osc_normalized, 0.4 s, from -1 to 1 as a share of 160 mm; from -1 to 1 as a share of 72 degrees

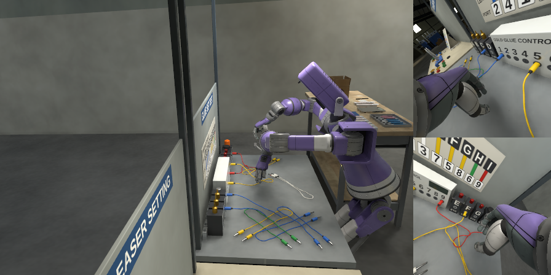R 460 -347 225, 0 0 -100, 98 -18 0, 26, tips 15 26 124, 24 67 125, 6 67 125, -10 40 66. L 467 -12 94, 5 -2 -100, -29 -96 0, 26, tips 15 -26 124, 23 -67 126, 6 -67 125, -10 -41 66. Base. Camera 474 1623 899, 16 -93 -32, -99 -15 -5

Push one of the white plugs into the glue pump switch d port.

[0.000, 0.000, 0.000, -0.002, 0.001, 0.001, 0.46, 0.000, 0.000, 0.000, 0.000, 0.000, 0.000, 0.000, 0.000, 0.000, 0.000, 0.000, 0.000, 0.000, 0.000, 0.000, 0.000, 0.000, 0.000, 0.46, 0.000, 0.000, 0.000, 0.000, 0.000, 0.000, 0.000, 0.000, 0.000, 0.000, 0.000, 0.000, -0.269, -0.226, -0.147]
